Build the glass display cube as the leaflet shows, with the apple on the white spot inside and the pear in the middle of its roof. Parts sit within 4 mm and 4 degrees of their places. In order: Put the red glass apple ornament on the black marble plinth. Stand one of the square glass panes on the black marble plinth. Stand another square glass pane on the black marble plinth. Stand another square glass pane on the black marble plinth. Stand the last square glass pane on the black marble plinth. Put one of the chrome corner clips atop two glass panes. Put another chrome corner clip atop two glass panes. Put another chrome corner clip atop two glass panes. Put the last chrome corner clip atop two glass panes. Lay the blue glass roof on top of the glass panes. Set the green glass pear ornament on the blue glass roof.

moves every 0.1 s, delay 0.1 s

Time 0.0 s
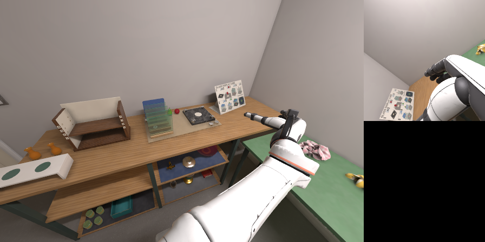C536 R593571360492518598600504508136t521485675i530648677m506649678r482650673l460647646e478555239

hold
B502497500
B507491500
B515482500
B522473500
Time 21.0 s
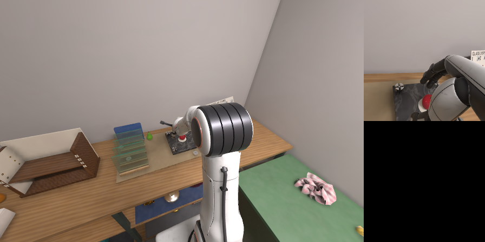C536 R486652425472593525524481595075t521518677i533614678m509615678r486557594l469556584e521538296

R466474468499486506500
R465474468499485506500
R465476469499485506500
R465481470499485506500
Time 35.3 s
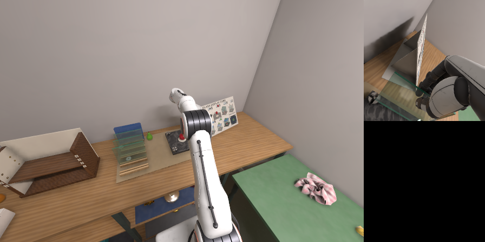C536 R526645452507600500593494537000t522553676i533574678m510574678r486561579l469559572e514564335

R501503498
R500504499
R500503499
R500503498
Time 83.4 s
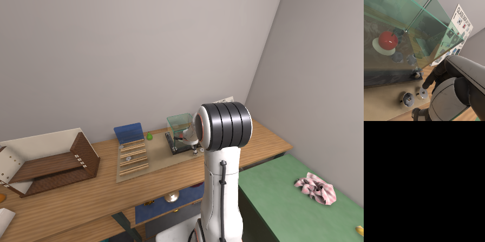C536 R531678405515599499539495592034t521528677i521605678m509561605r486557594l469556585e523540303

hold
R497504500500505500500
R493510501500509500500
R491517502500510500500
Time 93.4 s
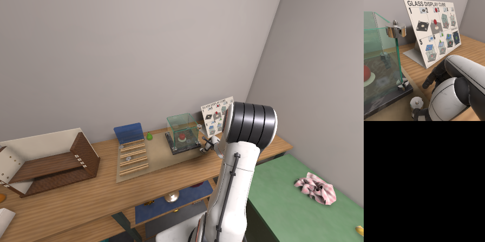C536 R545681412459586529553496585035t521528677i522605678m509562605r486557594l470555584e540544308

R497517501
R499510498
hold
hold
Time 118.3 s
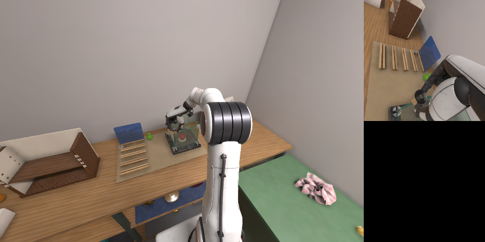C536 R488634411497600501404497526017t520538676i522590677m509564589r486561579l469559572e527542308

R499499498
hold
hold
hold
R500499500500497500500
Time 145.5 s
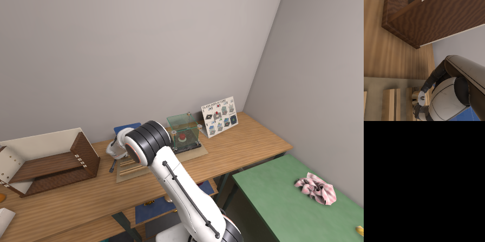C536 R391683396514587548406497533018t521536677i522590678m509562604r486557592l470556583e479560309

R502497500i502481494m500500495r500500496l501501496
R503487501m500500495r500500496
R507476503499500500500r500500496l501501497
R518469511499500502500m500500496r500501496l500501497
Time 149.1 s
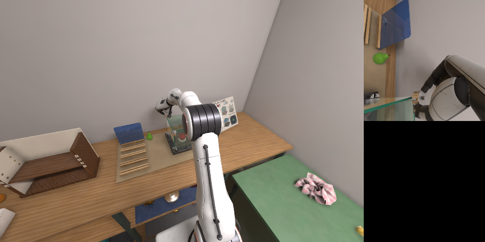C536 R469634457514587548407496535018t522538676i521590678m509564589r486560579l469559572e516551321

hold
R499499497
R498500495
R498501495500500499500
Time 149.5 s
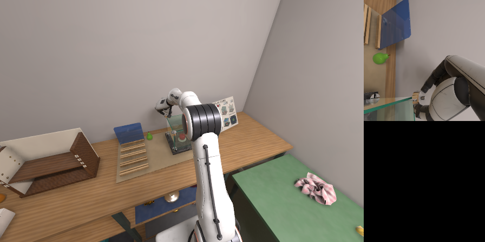C536 R469634457514587548407496535018t520538676i521590678m509564589r485561580l469559572e516551321

R500503497
R500505499
R501505500
R501504499t503521494
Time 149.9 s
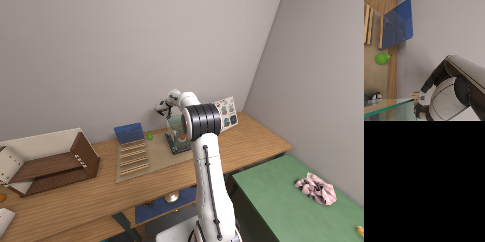C536 R468636456515587548407497535018t520538676i521590678m509564589r485561580l469559572e515551321

R501503499
R501504498
R502505498
R502506498
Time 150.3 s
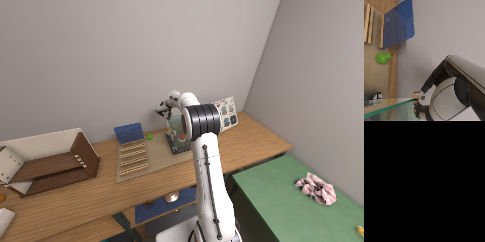C536 R468638456515587548407497536018t521538676i521591678m509564589r485561580l469559572e515551321

R502504498
R501503498
R501503498
hold
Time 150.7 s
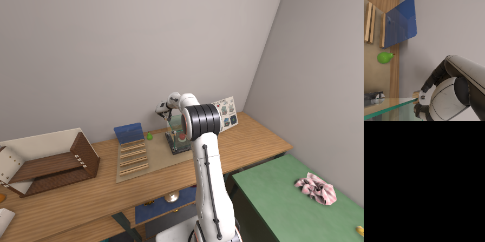C536 R468640456515587548407497536018t521538676i521591678m509564589r485561580l469559572e515552321

hold
R501501499500500500500
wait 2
R501502499t501510498i501489497
Rt501500500i500499500
Rt500499500i500501500
Rt500498500i500501500
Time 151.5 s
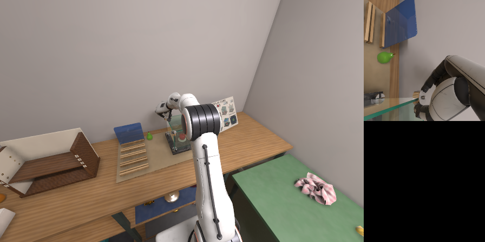C536 R468640456515586548407496536019t520538676i521592678m509564589r485561580l469559572e515552322

Rt500498500i500502500
R501496499t500497500i500502500
R501487498t500493500i500510499m500498504r500499502l501498505
R500478499t501494500i500508499m500497506r500497509l500498505
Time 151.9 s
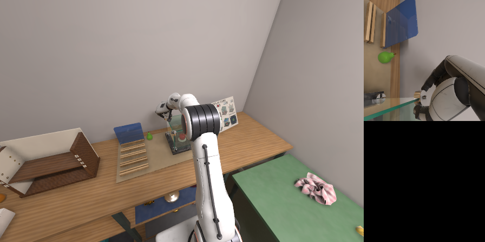C536 R469641456515587548407497536023t520535676i521595678m509564589r485561580l469559572e515552321

R500474499t501497501m500498512r500499507l501497508
R501478499i500501500m500499510r500499504l500499505
R501485499m499501509r500500503l500500504
R501491499m499500503r500500503l501500502
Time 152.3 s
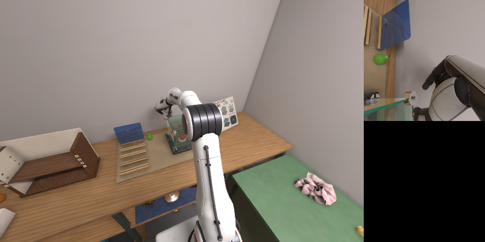C536 R468631456515586548407496536030t521530677i521603678m509561601r485559587l469556580e516550319

Rm500501503r500500503l501500502
Rr500500503l501500502
Rl500500502
Rr500499502
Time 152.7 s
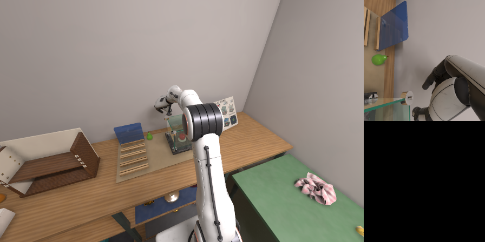C536 R469629456515587548407497536030t521531677i521603678m509562605r486558591l469556583e516550319

Rl501499501
Rt500495501i501506502m499500506
Rt500481502i503520503m498502527r500500501
Rt500470502i506534502m497531559r500500501
Rt500461498i507533499m497576564
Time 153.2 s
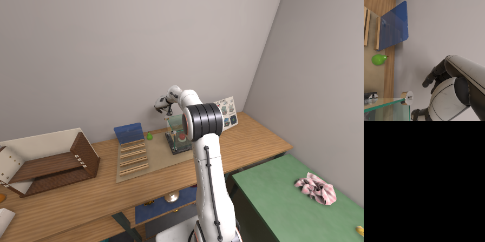C536 R469630456515586548407497536048t521519679i523617681m508561623r486558593l470556584e516550319

Rt501472496i506520497m500574542
Rt501484496i507512497m503550512
Rm503524500
hold
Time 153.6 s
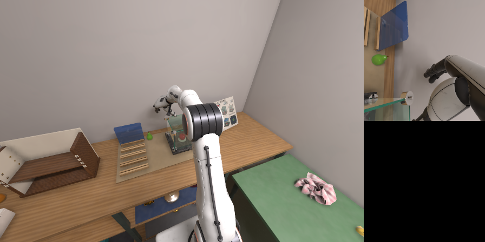C536 R469630456515586548407497536136t522485676i532646678m508639678r486558593l470555584e516550319

hold
R494499497501501504500t500503501i500498501m500496500
R487500494503502508500t499508502i500492501m500489500
R481501491504504511500t499511501i500488501m500488500
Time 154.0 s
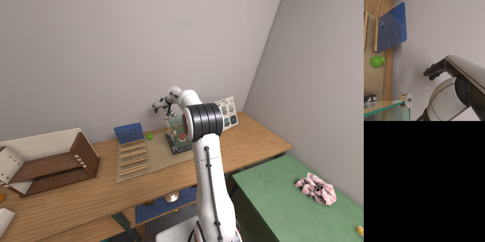C536 R466629455512587549407492536136t522485676i534647678m509646678r486558593l470555584e516550318

R477501489505506512500t500511501i500488500m500488500
R473501489505508512500t500510500i500490500m500488500
R470501488504509510500t500510500i500489500m500488500
R466502487502511508500t500510500i500489500m500488500
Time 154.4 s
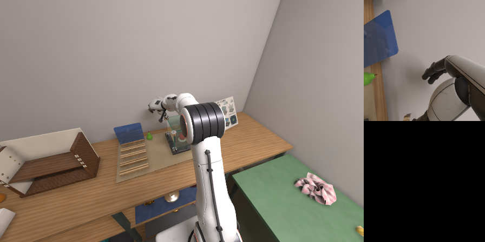C536 R457630452503585553413476543113t522498677i534633678m509632678r486558593l470555584e515547314

R461502486500513507500t500510500i500490500m500488500
R457502485499515507500t500510500i500489500m500488500
R456500485500515506500t500510500i500489500m500488500
R458499486500514506500t500509500i500489500m500488500
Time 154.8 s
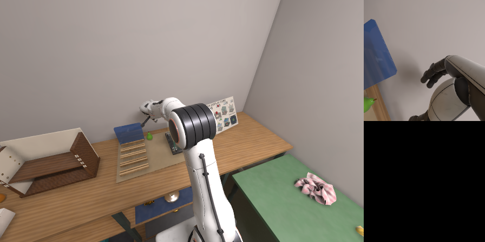C536 R438632445505585553429466561083t521512677i534617678m509615678r486558593l470555584e508546310

R458498487500514506500t500509500i500488500m500488500
R461498489498513505500t500510500i500488500m500488500
R466499490495512503500t500510500i500487500m500488500
R469499491492511503500t500511500i500487500m500489500
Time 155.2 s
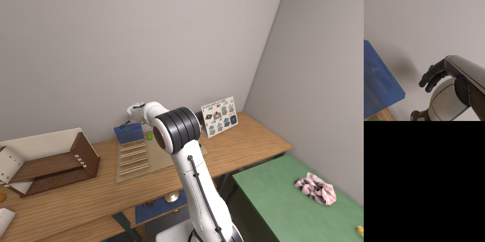C536 R421632440509587549446463576056t521524677i534602678m509599678r486558593l470555584e498549309

R470499491489510504500t500511500i500494500m500495500
R472499493488508505500t500512500i500494500m500496500
R474499493487506506500t500503500i500498500m500499500
R478499494486504506500t500504499i500494499m500496499r500500499l500500499
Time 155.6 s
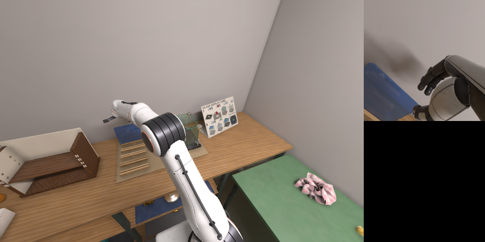C536 R408633436510594532460475588033t521537677i534592679m509591678r486558593l470555584e489556313

R479498495486502507500t500503500i500499500m500499500r500500501l500500501
R482499496488500507500t500505499i500498499m500499499r500499500l501500500
R487501497490499506500t500510498i499497499m500497499r500500497l501501498
R492504499493499505500t500501500i500501500m500501500r500499500l501500500
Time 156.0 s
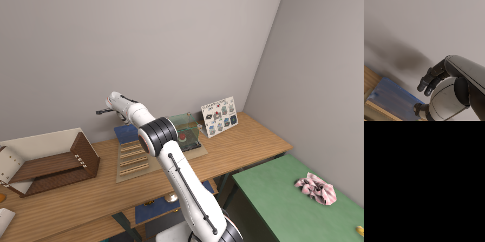C536 R398633433502599512464489593027t522541676i534589678m509589677r486557594l470555584e484564319

R495508502495499503500t500500501r500500501l500500501
R498511503
R500510504500500502500
R501509503
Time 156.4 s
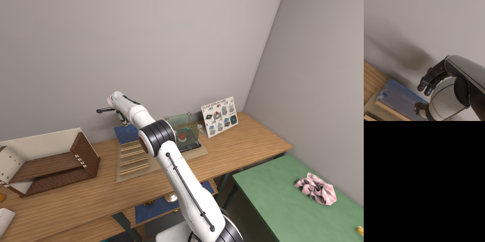C536 R395637433499600505463495593026t521542677i534590678m509590678r486557594l470556585e482569323

R501509503
R500510502
R500509502
R501509502
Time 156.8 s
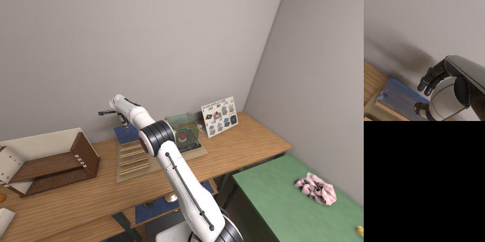C536 R395642435497600506463494593026t521542677i534590678m509590678r486557594l470556585e481570324

R501508503
R501506502
R501502500
R501500499
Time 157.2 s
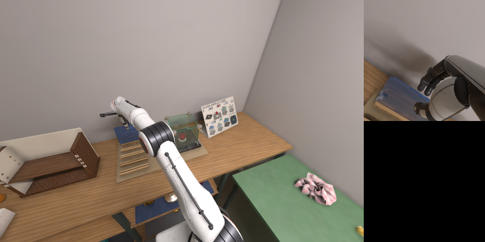C536 R394646436497600506463494593026t521542677i534590678m509590678r486557594l470556585e481572325

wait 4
R502499500
hold
hold
R502498499t500502499
Rt500507499i500495500m500496500
Rt500506500
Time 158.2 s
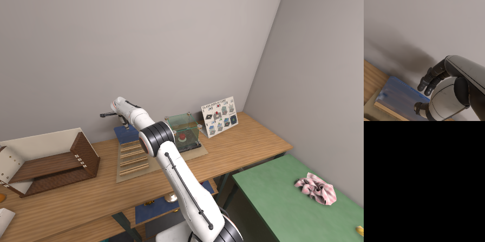C536 R394646436497600506463493593026t521543677i534590678m509590678r486557594l470556585e481572325

Ri500495500m500496500
Rt500503500i500495500m500496500
Rt500504500i500495500m500496500
Rt500505500i500495500m500496500
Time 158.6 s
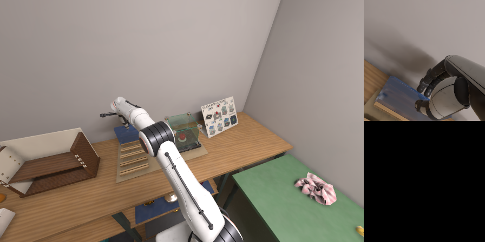C536 R394646436497600506463493593015t522549677i534584678m509585678r486557594l470556585e481572325

Ri500494500m500496500
Rt500505500i500494500m500496500
Rt500505500i500494500m500496500
Rt500500499i500499499m500495500
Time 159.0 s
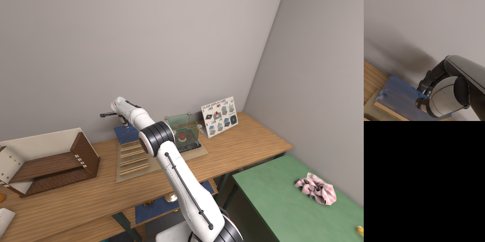C536 R394646436497600506463493593004t522553677i534578679m509580678r486557594l470556585e481572325

Rt500500499m500495500
Rt500503499i499497499m501500500
Rt501515496i498492498m500498498r500500498l500500498
Rt502524492i497488496m499494495r500500496l501500496
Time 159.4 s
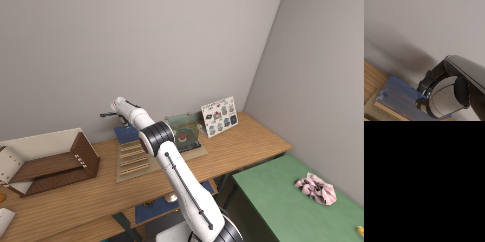C536 R394646436497600506463493593003t522552677i534577678m509576678r486557594l470556585e481572325

Rt503529489i497485494m499489494r500500496
Rr500500496l501501496
R502491499t503527490i496485494r500500496l501501496
R501478499500500499500r500501496
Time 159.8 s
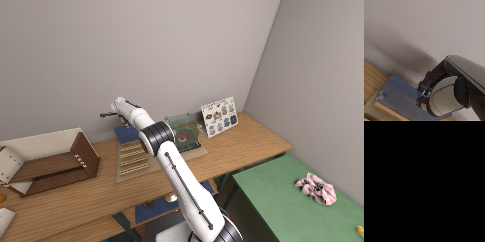C536 R394646436497600506464493593000t522556676i535576678m509576677r486557589l470556581e481572325

R501462499503500500500r500501496l500501497
R502450498507499502500i497484494r500501496l500501497
R503445496510498504500
R504446496511498504500t503526490r500501496l500501497
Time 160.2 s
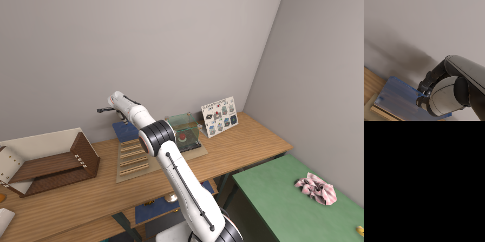C536 R395633436496599511463489592000t522556677i534576679m509577677r486558584l470558576e483568322

R503447497512498505500
R503445497512498506500
R504446496512498506500i495486494m498488494r499502498l500501498
R504446496513497506500
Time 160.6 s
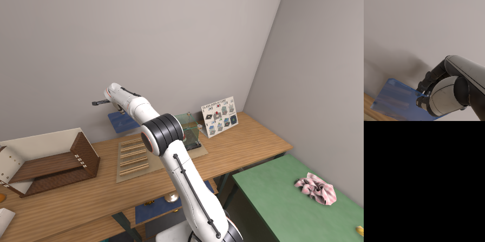C536 R395611436489596527462471588000t521556677i535575678m509577678r486558581l469559573e489556314

R508449497512497506500
R515451498511498506500
R529464500509499504500
R543481502507500502500
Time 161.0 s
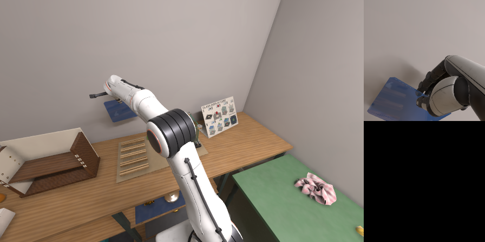C536 R397588436479588543462452579000t521556677i533575678m508578678r486560579l469559572e497548306

R552494504505501502500
R554498504504501501500
R553499504503501500500
R554499504503502500500
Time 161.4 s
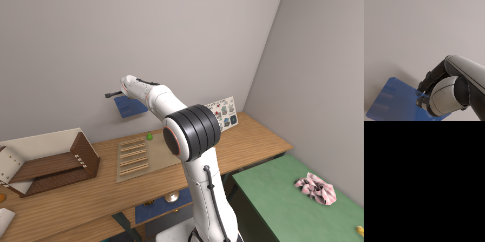C536 R417584438477583551464444575000t521556677i533575679m508578678r486560579l469559572e508541298

R553499504503502501500
R553499504503502501500
R552499504503502501500
R552499504503502501500
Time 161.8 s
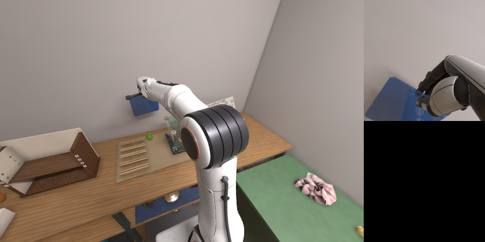C536 R440584440477580555467440573000t521556677i533575679m508578678r486560579l469559572e517537291

R554499504503502501500
R552499503503502501500
R552499504502502501500
R553498504503503501500
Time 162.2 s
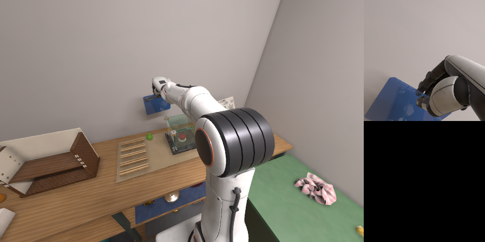C536 R459584443476577559469436571000t521556677i533576679m508578678r486560579l469559572e522535286

R553499504503503501500t505525491i497484494m500487493r500502500
R553499504503503501500
R550500504
R546503503501501500500
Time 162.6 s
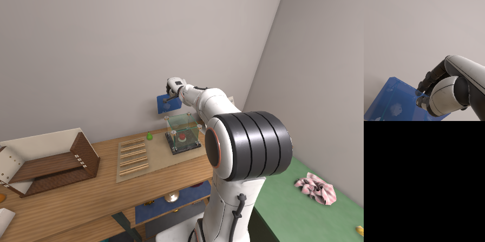C536 R484584445477574563473433569000t521556677i535575679m509578678r486561579l469559572e526535284

R533508502
R517512501499499501500
R506511500
R503506499499500500500
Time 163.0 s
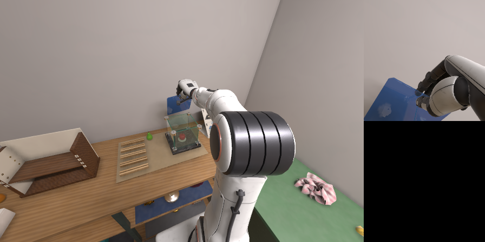C536 R498588447476574563474433569000t521556677i535575679m509578678r486562580l469559572e528535286

hold
hold
R500497498501500500500
R500498499
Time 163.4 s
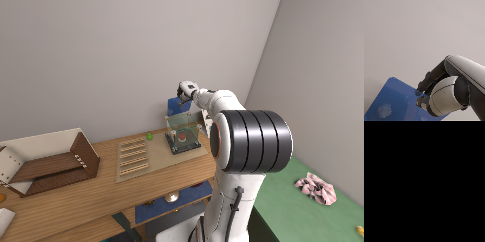C536 R499591447476575562473434570000t522556677i535575679m509578678r486562580l469559572e528535286

Ri495484493
hold
hold
hold
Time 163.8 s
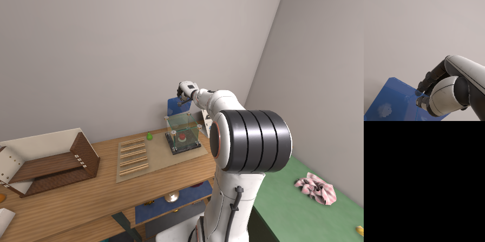C536 R499591447476575562473434570000t521556677i534575679m509578678r486562580l469559572e528535287

R500497497
hold
R500497498
Rt506525491i495483493
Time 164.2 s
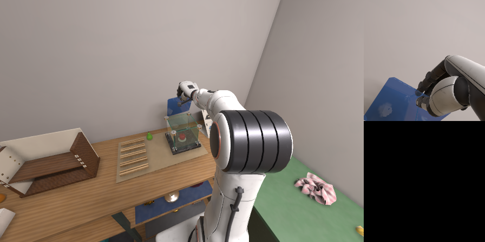C536 R499591447476575562473433570000t521556677i534575679m509578678r486562580l469559572e528535286

hold
R500497499501501501500
R499499500501505502500
R499501501500508503500
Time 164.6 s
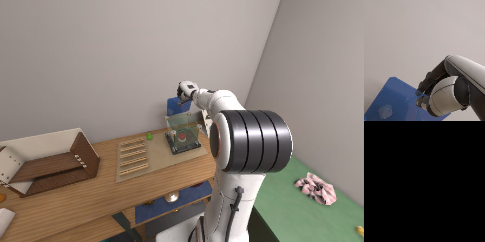C536 R499591447476574562474433570000t521556677i533576679m509578678r486562580l469559572e528535286

R499501500499507503500
hold
R500497498
hold
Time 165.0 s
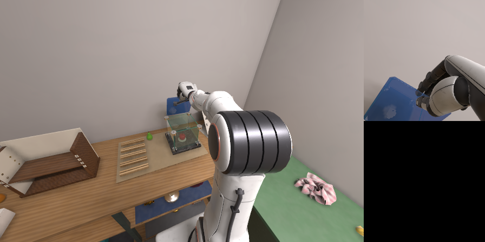C536 R499592448479575563483434573000t522556677i533576679m509578678r486562580l469559572e527535286

hold
R501499498
R501504498
R500509498
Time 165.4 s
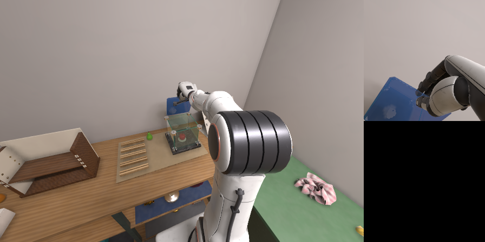C536 R498592448479575563482433573000t521556677i533576679m509578678r486562580l469559572e527535286

R501508497
R504504494501499500500
R507502490501497500500
R508504487500496501500
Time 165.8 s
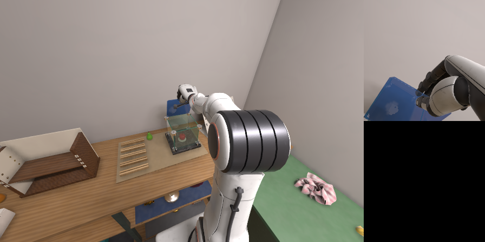C536 R499596447479574563482433572000t521556677i533576679m509578678r486562580l469559572e527535286

R508507485
R508510482
R507511482
R506512483
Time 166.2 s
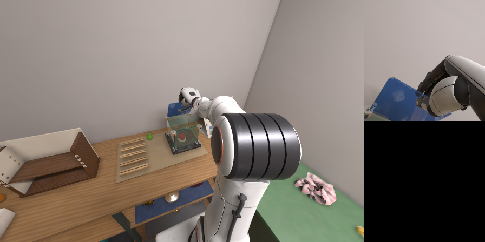C536 R502599441476574563480433571000t521555677i533575679m509577678r486562580l469559572e528535283

R504509488
R503506493
hold
hold
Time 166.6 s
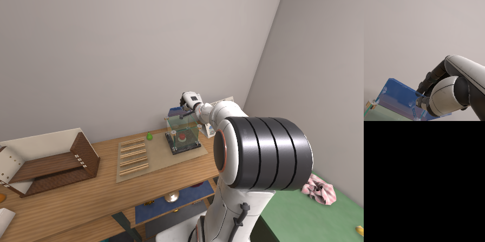C536 R504603436476574563480433571000t521555677i533574678m509576677r486562580l469559572e528534280

R500499499
hold
R500499499500500499500
hold
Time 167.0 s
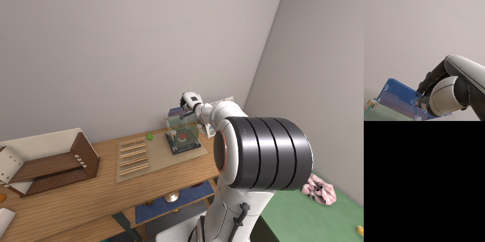C536 R504603436476574563480433572000t521555677i533574678m509576677r486562580l469559572e528534280

R501501497t503513496i499492497m499495497
R503505493t499500500i500499500m500500501
R503506491t500499500i500501500m500501500
R503506491t500499500i499502500m500502500
